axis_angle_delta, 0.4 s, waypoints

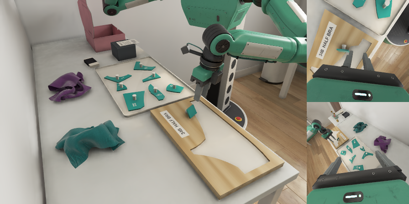R 501 -207 382, 60 49 -64, 59 -81 -7, 110. L 629 288 80, -1 -18 -98, -100 5 0, 32. Base. Camera 1219 616 501, -60 -57 -56, -67 74 -3

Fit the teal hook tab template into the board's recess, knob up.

right position: 0.0 0.0 0.0
left position: 3.2 -1.9 0.1; rotation: 0.99 -0.02 0.10 28.6
base: 0.0 0.0 0.0
